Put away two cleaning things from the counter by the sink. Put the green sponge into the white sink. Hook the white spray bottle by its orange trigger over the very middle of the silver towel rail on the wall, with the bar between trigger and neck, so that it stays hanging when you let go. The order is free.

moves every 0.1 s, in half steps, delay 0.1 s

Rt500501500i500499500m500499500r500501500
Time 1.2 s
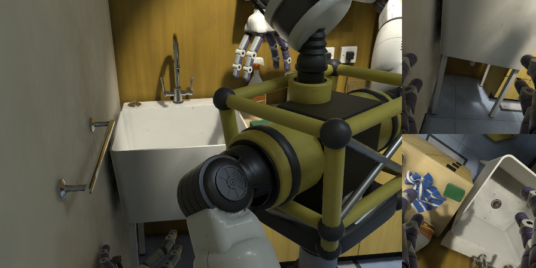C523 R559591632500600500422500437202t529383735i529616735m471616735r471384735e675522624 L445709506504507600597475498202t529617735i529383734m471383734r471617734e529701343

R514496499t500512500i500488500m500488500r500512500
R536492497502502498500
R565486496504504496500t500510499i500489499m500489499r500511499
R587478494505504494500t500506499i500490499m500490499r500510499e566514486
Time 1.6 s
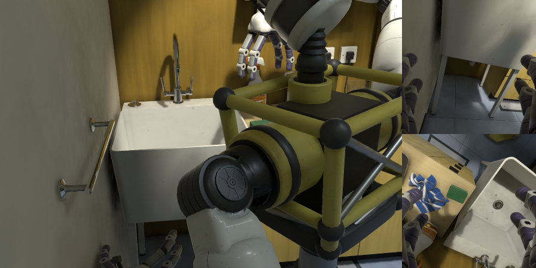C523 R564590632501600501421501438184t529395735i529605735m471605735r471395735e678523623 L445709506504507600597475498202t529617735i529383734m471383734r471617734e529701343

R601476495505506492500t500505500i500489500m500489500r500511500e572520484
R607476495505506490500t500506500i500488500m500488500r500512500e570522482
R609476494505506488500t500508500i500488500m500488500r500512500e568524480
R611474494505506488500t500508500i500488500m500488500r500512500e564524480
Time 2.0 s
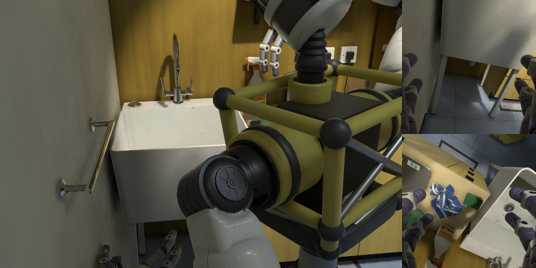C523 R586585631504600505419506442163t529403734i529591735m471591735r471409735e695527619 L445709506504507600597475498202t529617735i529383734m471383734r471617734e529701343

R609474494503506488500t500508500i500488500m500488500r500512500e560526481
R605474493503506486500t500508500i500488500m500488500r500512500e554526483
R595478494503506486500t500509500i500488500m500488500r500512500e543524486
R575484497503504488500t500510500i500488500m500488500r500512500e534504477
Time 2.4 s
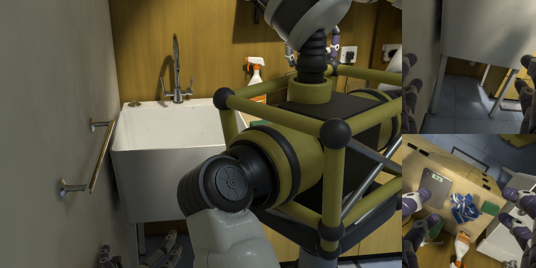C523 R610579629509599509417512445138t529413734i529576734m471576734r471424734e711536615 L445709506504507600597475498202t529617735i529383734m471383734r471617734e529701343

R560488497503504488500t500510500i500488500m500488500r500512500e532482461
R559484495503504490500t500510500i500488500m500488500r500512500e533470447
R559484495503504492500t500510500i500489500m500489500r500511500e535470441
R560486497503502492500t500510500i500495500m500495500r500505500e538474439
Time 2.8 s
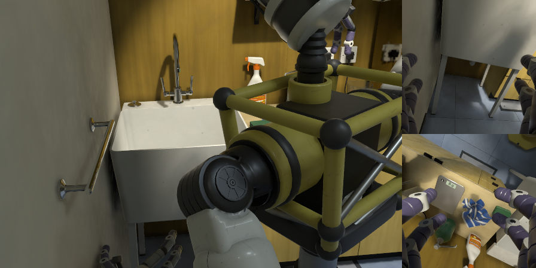C523 R624576628513599511416517448110t529426734i529562734m471562734r471438734e721536607 L445709506504507600597475498202t529617735i529383734m471383734r471617734e529701343

R562488498505502492500t500512500i500496500m500496500r500503500e538476437
R562488498507502493500t500512500e538480435
R564488498507502495500t500503500i500492499m500492499r500508499e540486433
R568488500508500495500t500502500i500499500m500499500r500501500e544492430
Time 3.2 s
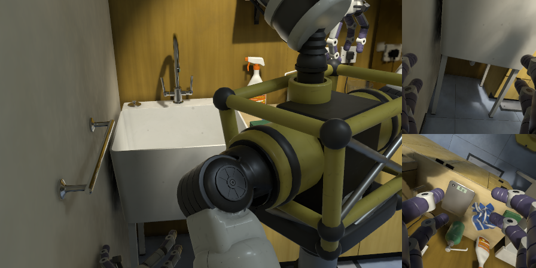C523 R637574628516598513416521449091t529441734i529557734m471557734r471442734e730533594 L445709506504507600597475498202t529617735i529383734m471383734r471617734e529701343

R568490502510500495500t500504500i500495500m500495500r500506500e544498434
R564500504512496497500t500504501i500503501m500503501r500497501e545516446
R558506507512492497500t500502500e546532458
R555510511514490499500e544542462
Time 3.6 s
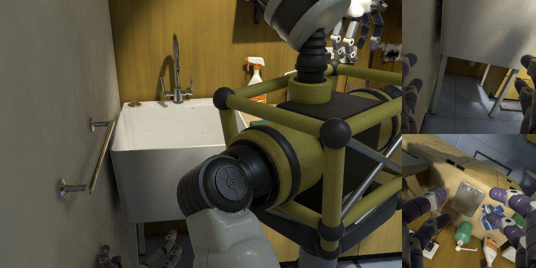C523 R651573629516597520418524449085t529444735i529554735m471554735r471446735e741536581 L445709506504507600597475498202t529617735i529383734m471383734r471617734e529701343

R533520513514486501500i500502500m500502500e543544466
R506534519516478505500e537542469
R480546526517474510500e531534465
R458552526517472512500e528518454
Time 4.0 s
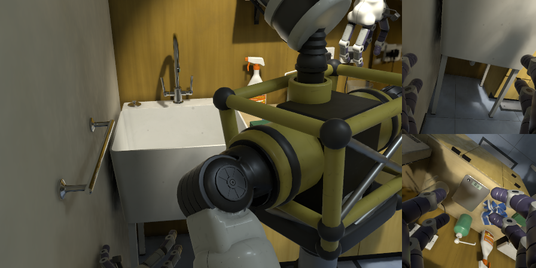C523 R656579633508595531424526440088t529443734i529557735m471557735r471444735e750548575 L445709506504507600597475498202t529617735i529383734m471383734r471617734e529701343

R439554527515470513500e522524474
R425558529515468515500e517554516
R421562531513468517500
R415562529510466519500
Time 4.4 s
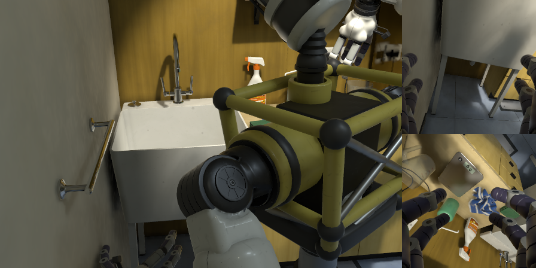C523 R642591640492591541437527427088t529443734i529557735m471557735r471443735e754554572 L445709506504507600597475498202t529617735i529383734m471383734r471617734e529701343

R411556526506466519500
R407556528504466518500
R405556528503464516500
R405552526501464514500e481554555
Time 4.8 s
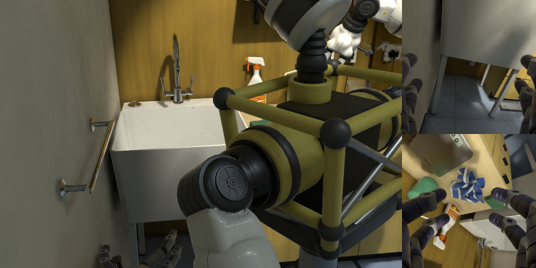C523 R622604646472588539454523414088t529443734i529557735m471557735r471443735e753570585 L445709506504507600597475498202t529617735i529383734m471383734r471617734e529701343

R404552524499466514500e472562566
R401552525497466514500e462562571
R404546524495466512500e451564576
R402546521491466509500
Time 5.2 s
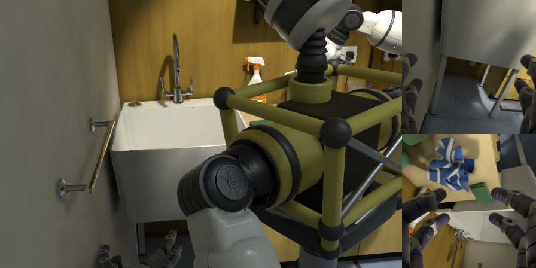C523 R601615651456586527477518404088t529443734i529557735m471557735r471443735e746585602 L445709506504507600597475498202t529617735i529383734m471383734r471617734e529701343

R402546523489466507500
R402544521489466507500e410582588
R404540518490470505500e405570578
R406536516490472503500
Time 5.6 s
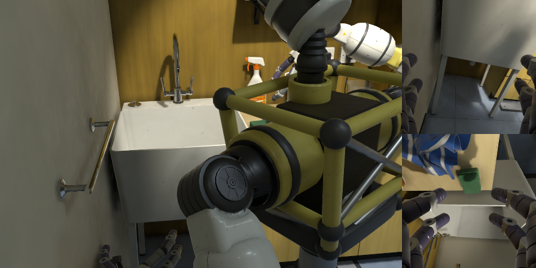C523 R579625655447585505503508400088t529443734i529557735m471557735r471443735e729604622 L445709506504507600597475498202t529617735i529383734m471383734r471617734e529701343

R416534515490474501500
R437526510492480501500
R463512505496490502500
R486504501
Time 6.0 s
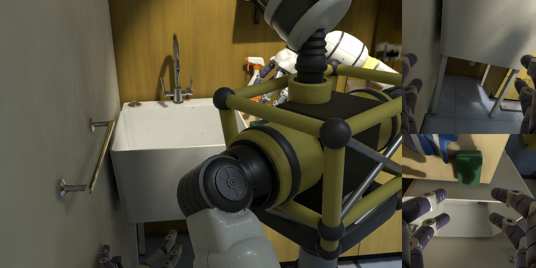C523 R564631657447584488522500402088t529443734i529557735m471557735r471443735e708617636 L445709506504507600597475498202t529617735i529383734m471383734r471617734e529701343

hold
hold
hold
R496522500
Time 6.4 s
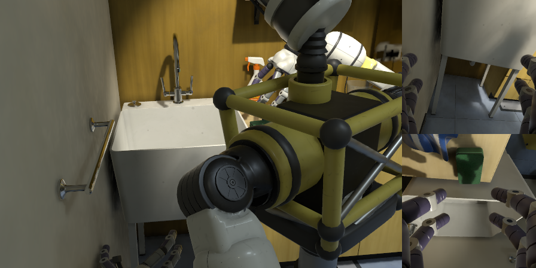C523 R563631657447584488521500402088t529443734i529557735m471557735r471443735e706618637 L445709506504507600597475498202t529617735i529383734m471383734r471617734e529701343

R490544497500502500500
R488564497500504500500
R488570497
R490564497
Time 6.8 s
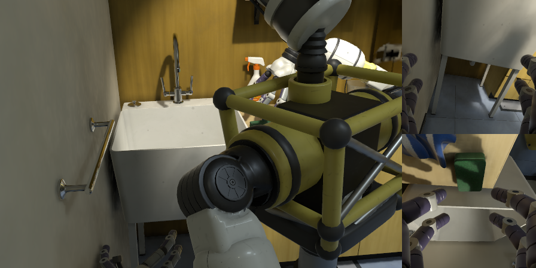C523 R561641656447584489520500402088t529443734i529557735m471557735r471443735e707620636 L445709506504507600597475498202t529617735i529383734m471383734r471617734e529701343

R494556497500502500500
R498546498
R500538500
R502522500
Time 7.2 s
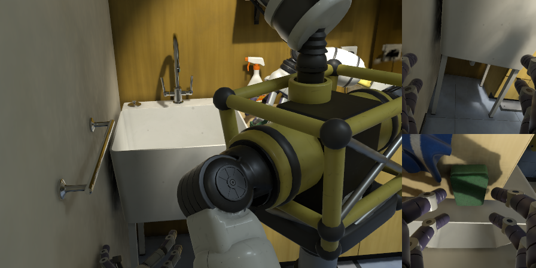C523 R559653656447584490519500402088t529443734i529557735m471557735r471443735e710623634 L445709506504507600597475498202t529617735i529383734m471383734r471617734e529701343

hold
hold
R500500500
Rt500506500i500494500m500494500r500506500
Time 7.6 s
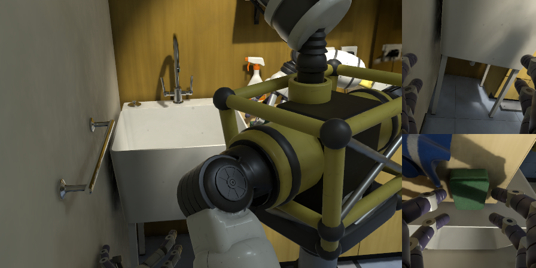C523 R559654656447584490519500402088t529443734i529557735m471557735r471443735e711623633 L445709506504507600597475498202t529617735i529383734m471383734r471617734e529701343

Rt500512500i500488500m500488500r500512500
Rt500512500i500488500m500488500r500512500
Rt500512500i500487500m500487500r500513500
Rt500512500i500487500m500487500r500513500
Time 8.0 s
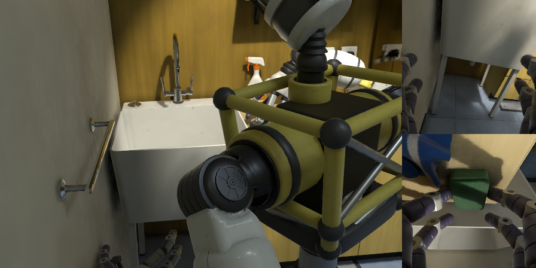C523 R559655656447584490519500402065t529455735i529546735m471546735r471454735e711623633 L445709506504507600597475498202t529617735i529383734m471383734r471617734e529701343

Rt500502500i500496499m500496499r500504499
Rt500507498i500490497m500492497r500509497
Rt500511497i500484495m500487496r500513496
Rt500513497i500483496m500486497r500514497
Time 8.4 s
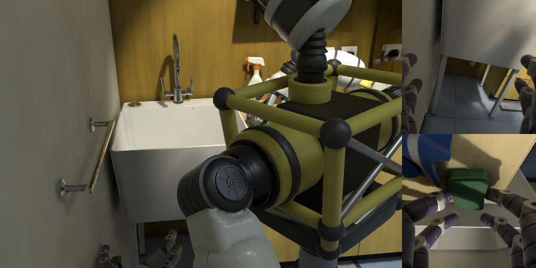C523 R559654656447584490519500402053t529461734i529539734m471535733r471465733e711623633 L445709506504507600597475498202t529617735i529383734m471383734r471617734e529701343

hold
Rt500509498i500488497m500495499r500505499
Ri500489498m500497500
Rt500506499i500492499m500500501r500500501
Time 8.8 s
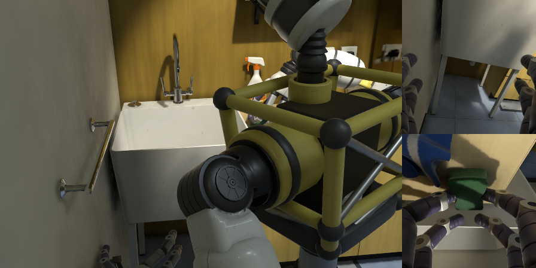C523 R559654656447584490519500402038t529468733i529531733m471523731r471477731e711623633 L445709506504507600597475498202t529617735i529383734m471383734r471617734e529701343

R500496500t500503500i500496500m500504502r500496502
R500478500i500497500m500505502r500495502
R500454500t500503500i500497500m500505502r500495502
R498426500i500497499m500504501
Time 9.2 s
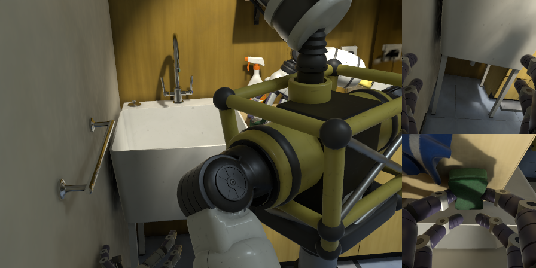C523 R559651656447584490519500402041t529466735i529533734m471526733r471474733e711623633 L445709506504507600597475498202t529617735i529383734m471383734r471617734e529701343

R492408497500498498500t500503499i500497499m500503501r500497501
R471408489502492496500t500503499
R448416479505486492500i500496499
R422446469507480487500m500502500
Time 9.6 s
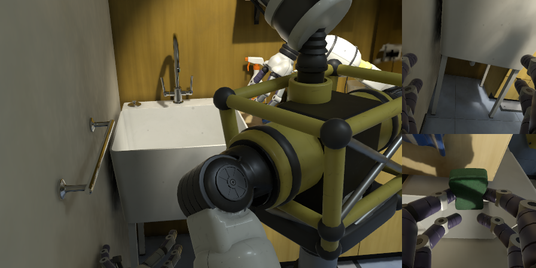C523 R556632654448585489522502402044t529466735i529535735m471529734r471471734e702621639 L445709506504507600597475498202t529617735i529383734m471383734r471617734e529701343

R403468461511476485500i500496499r500499500
R393492456514472483500
R394500454514472483500
R394504454511474485500
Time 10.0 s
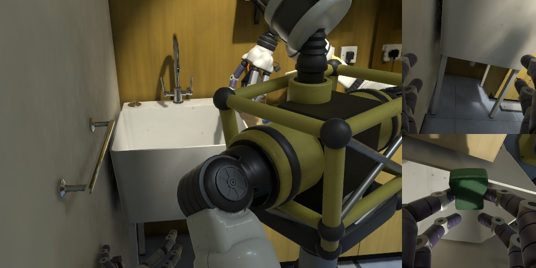C523 R537627646460591487540505409045t529466735i529536735m471531734r471470734e671619650 L445709506504507600597475498202t529617735i529383734m471383734r471617734e529701343

R396504455513474485500e360468514
R394504454513472485500e379436509
R394502454513474487500e399404505
R400502455513474487500e406394496 Le498500498
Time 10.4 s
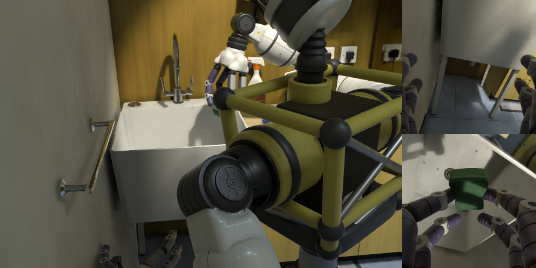C523 R514628637475596488559505420045t529466735i529536735m471531734r471470734e640611654 L445709506504507600597475498202t529617735i529383734m471383734r471617734e529701343

R401502457515474489500e405398486 Le498494500
R397500457515474491500t500503499e404404477
R396506455513474491500e392422468
R396510455513474489500e381438457
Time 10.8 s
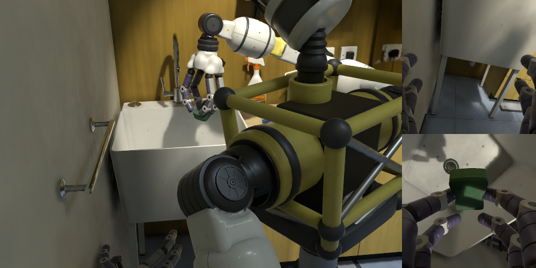C523 R493629628488599492575504434045t529465735i529536735m471531734r471470734e616589651 L445709506504507600597475498202t529617735i529383734m471383734r471617734e529701343

R400516455515476491500e386436450
R407534458515478491500e398458449
R417548465513478493500
R436576472510484497500
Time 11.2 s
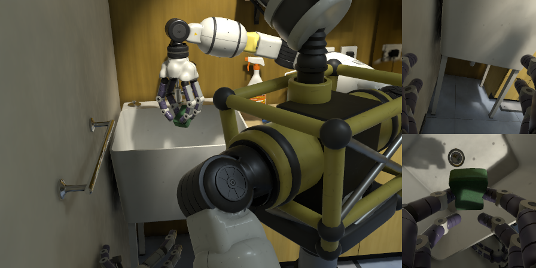C523 R473634619500600499586499449045t529465735i529536735m471531734r471470734e589576640 L445709506504507600597475498202t529617735i529383734m471383734r471617734e529701343

R455596482508490501500
R479604490
R490610497502498504500
R498610502
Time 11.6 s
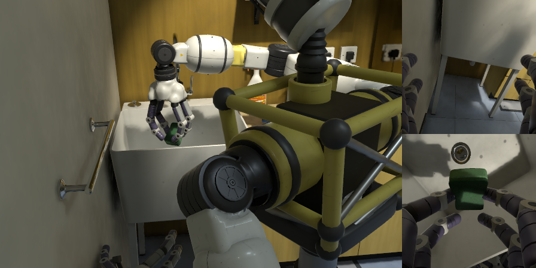C523 R465654616503600503589498455045t529465735i529536735m471531734r471470734e577583635 L445709506504507600597475498202t529617735i529383734m471383734r471617734e529701343

R500608500
R502610500
R502612500
R502612500
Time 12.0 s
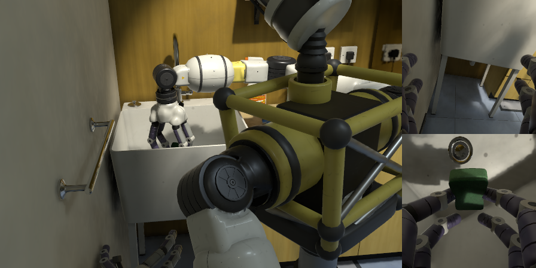C523 R465677616503600503590499456045t529465735i529536735m471531734r471470734e578595637 L445709506504507600597475498202t529617735i529383734m471383734r471617734e529701342

R500612500
R500608500
R500608500
R502594500
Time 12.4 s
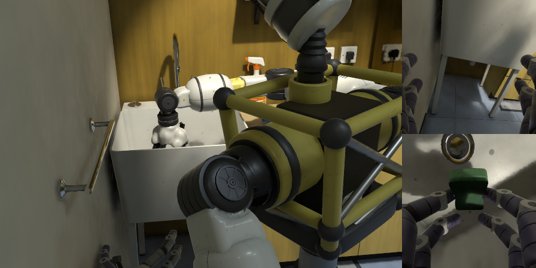C523 R465701616503600503590499456045t529465735i529536735m471531734r471470734e578607636 L445709506504507600597475498202t529617735i529383734m471383734r471617734e529701343

R502578500
R500558500
R502544500
R502524500502500502500
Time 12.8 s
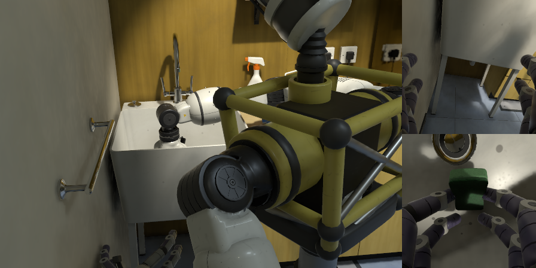C523 R465716616502600503590499456045t529465735i529536735m471531734r471470734e578616635 L445709506504507600597475498202t529617735i529383734m471383734r471617734e529701343

hold
hold
Rm500501501r500499501
Rt500499500i500500499m500505501r500495501
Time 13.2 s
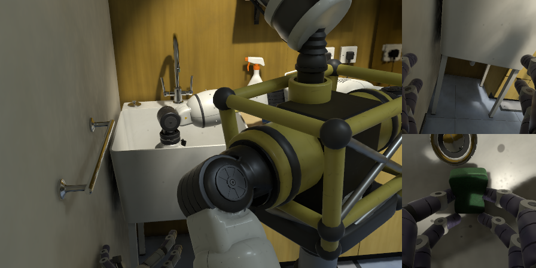C523 R465718616502600503590500456045t529465735i529536735m471531734r471470734e578618635 L445709506504507600597475498202t529617735i529383734m471383734r471617734e529701343

Rt500492500i500507500m500512501r500487501
Rt500487499i500512499m500516500r500483500
Rt500489499i500510499
Rt500493500i500507500
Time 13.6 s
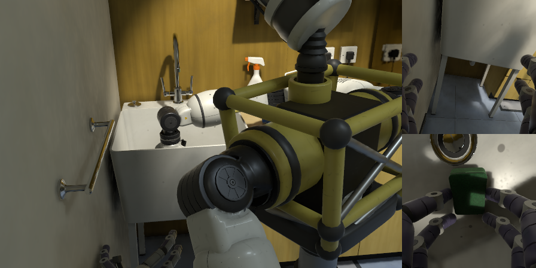C523 R465718616502600503590500456065t529455735i529545735m471544735r471456735e578618635 L445709506504507600597475498202t529617735i529383734m471383734r471617734e529701343

Rt500498500i500503500
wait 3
R500478500
R500452500i500499500
R498422500
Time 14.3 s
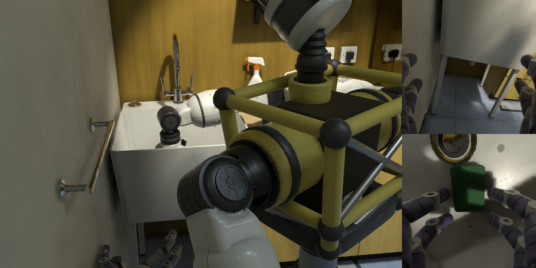C523 R465717616502600503590500456073t529451734i529549735m471548735r471452735e578617636 L445709506504507600597475498202t529617735i529383734m471383734r471617734e529701343

R500408500
R498396500
R498392498
R500394498
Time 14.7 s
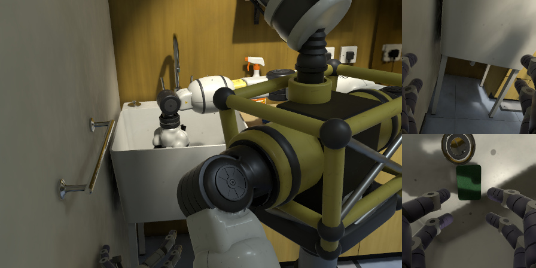C523 R465697616500600504590501456072t529451734i529549735m471548735r471452735e580607637 L445709506504507600597475498202t529617735i529383734m471383734r471617734e529701343

R500392500
R498392500
R498394500
R500394500
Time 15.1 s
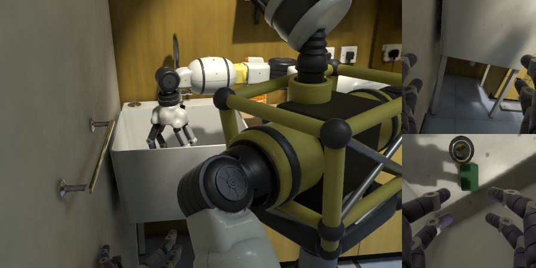C523 R465674616500600504590501456072t529451734i529549735m471549735r471452735e580595638 L445709506504507600597475498202t529617735i529383734m471383734r471617734e529701343

R500390500
R500392502
R506394505500498498500
R521400516502496498500
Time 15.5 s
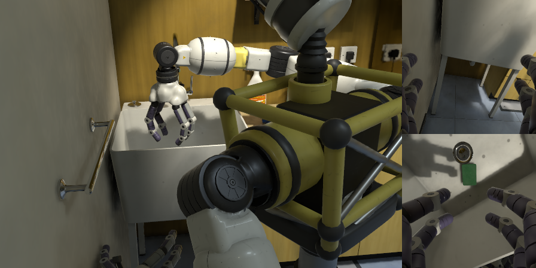C523 R465650617501600503590501456072t529451734i529549735m471549735r471452735e579584636 L445709506504507600597475498202t529617735i529383734m471383734r471617734e529701343

R535408531504494498500e530428503
R554428549506492497500e551418509
R567450558506490497500
R575474565506488499500
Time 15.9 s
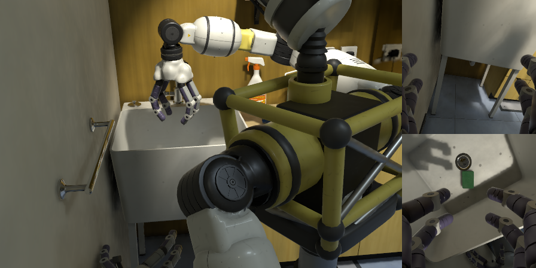C523 R473631623501600507592502460072t529451734i529549735m471548735r471452735e586569637 L445709506504507600597475498202t529617735i529383734m471383734r471617734e529701343

R578490571508486497500
R582496572508486497500
R580498567508488497500
R580498569508488495500
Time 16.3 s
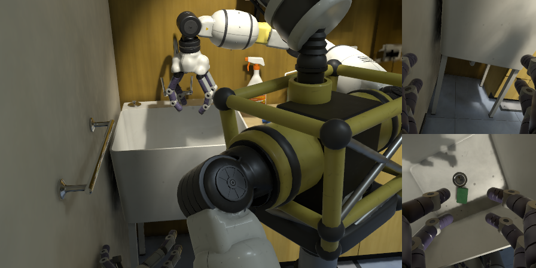C523 R490627638500599513595504470072t529451734i529549735m471548735r471452735e604566644 L445709506504507600597475498202t529617735i529383734m471383734r471617734e529701342

R582496570508488495500
R580496569508488497500
R580498569508488497500e581500515
R580498569510488495500e581498511
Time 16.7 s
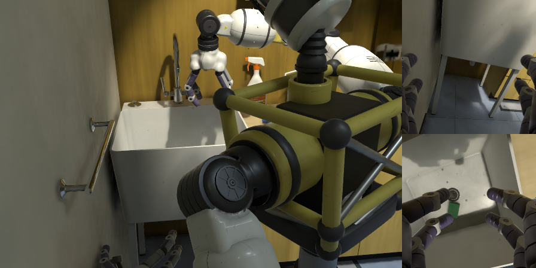C523 R507627653500598520598504480072t529451734i529549735m471548735r471452735e622568649 L445709506504507600597475498202t529617735i529383734m471383734r471617734e529701342

R578496567510488495500e578504509
R580498569510488497500e584504505
R584498572508488497500
R582496570508488497500
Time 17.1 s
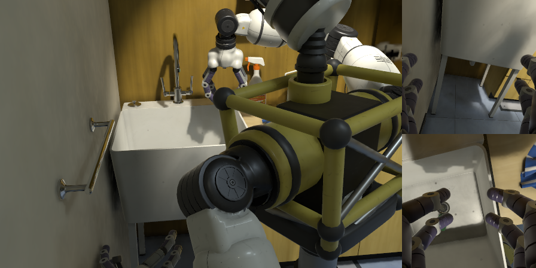C523 R525626668499596528599504491072t529451734i529549735m471548735r471452735e642568651 L445709506504507600597475498202t529617735i529383734m471383734r471617734e529701342

R578496567508488497500
R582498570510488497500
R580498569510488499500
R580498567510488499500e581512489
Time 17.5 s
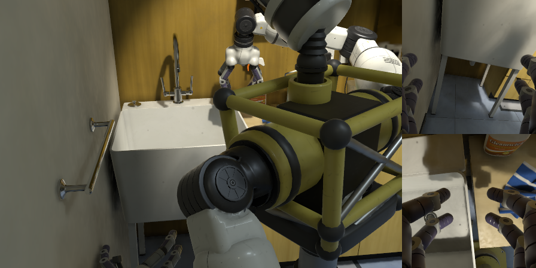C523 R543625684497594533600503501072t529451734i529549735m471548735r471452735e661572651 L445709506504507600597475498202t529617735i529383734m471383734r471617734e529701342

R582496570510488497500e582510485
R578496567510488497500
R573498563510490499500
R560498549508492499500
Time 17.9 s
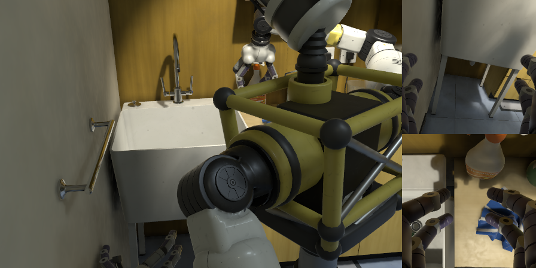C523 R560625699494592539599501512072t529451734i529549735m471548735r471451735e679575647 L445709506504507600597475498202t529617735i529383734m471383734r471617734e529701342

R541498534506496499500
R519500518504498498500
R506500505
hold
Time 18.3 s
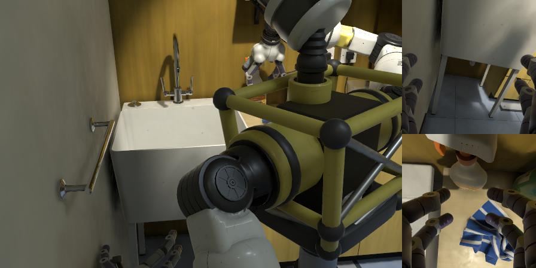C523 R570624707492590542598501517072t529451734i529549735m471549735r471452735e688578645 L445709506504507600597475498202t529617735i529383734m471383734r471617734e529701343

hold
R496500522502496500500t500505500i500495500m500495500r500505500
R492500547504490500500
R490500569506482503500t500505500i500495500m500495500r500505500
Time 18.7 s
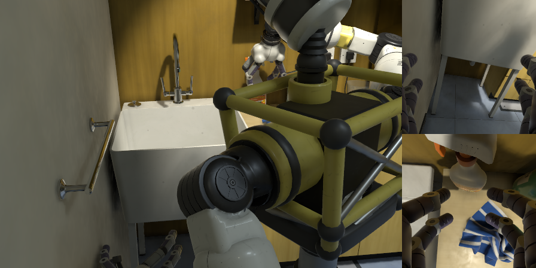C523 R570624708492590543598500518070t529452734i529548735m471548735r471452735e687578645 L445709506504507600597475498202t529617735i529383734m471383734r471617734e529701343

R491500576508476503500t500505500i500495500m500495500r500505500e510504497
R499498554512472505500t500501500i500499500m500499500r500501500
R506496525513468507500t500505499i500492498m500492498r500508498
R514492503513466509500t500501500i500499500m500499500r500501500
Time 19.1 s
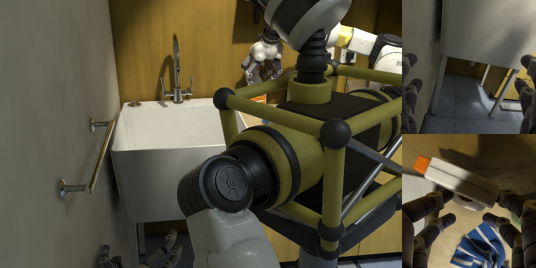C523 R568624722484588544594499534058t529458734i529542735m471542734r471458734e688579645 L445709506504507600597475498202t529617735i529383734m471383734r471617734e529701342

R514494499511468507500t500506499i500492499m500492499r500508499
R510498499507476507500t500499501i500502501m500502501r500498501
R506498499506482505500t500500501
R504498500m500503501
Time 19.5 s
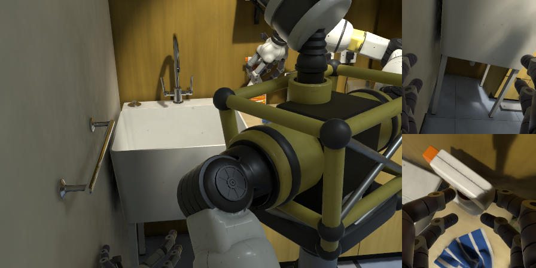C523 R570623723471584546584499554049t529462734i529536734m471537734r471464734e699583641 L445709506504507600597475498202t529617735i529383734m471383734r471617734e529701343

hold
R500500500500500502500
hold
hold
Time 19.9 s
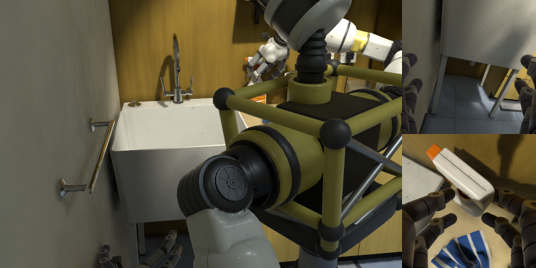C523 R570622723468583546582500558054t529461735i529540734m471540735r471460734e702584640 L445709506504507600597475498202t529617735i529383734m471383734r471617734e529701343

Rt500507500i500494500m500494500r500506500
Rt500513500i500488500m500488500r500512500
Rt500513500i500488500m500488500r500512500
Rt500513500i500488500m500488500r500512500
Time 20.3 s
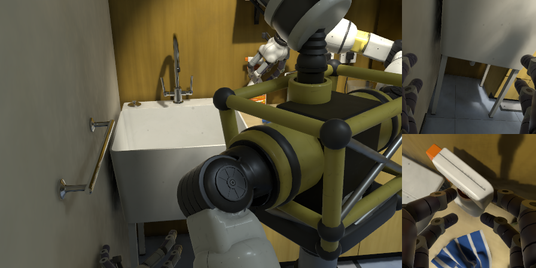C523 R570622723468583546582500558042t529467735i529535734m471535735r471465734e702584640 L445709506504507600597475498202t529617735i529383734m471383734r471617734e529701343

Rt500501500i500489500m500489500r500511500
Rt500504498i500495498m500495498r500505498
Rt500512494i500485493m500487494r500512494
Rt500521491i500477489m500480489r500520490
